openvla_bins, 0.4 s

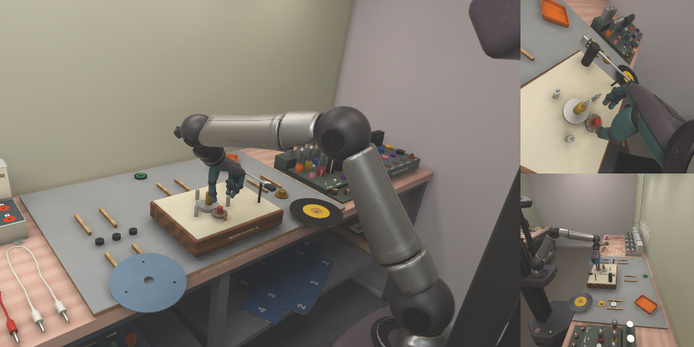R -103 59 1065, -12 91 40, 68 -22 70, 44, tips 15 17 125, 24 76 125, 6 76 125, -10 40 66, -22 39 59. Base. Camera 637, 11 -91 -41

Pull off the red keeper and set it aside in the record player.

126 147 137 128 128 128 117 128 128 128 128 128 128 128 128 128 128 128 128 128 128 128 128 128 128
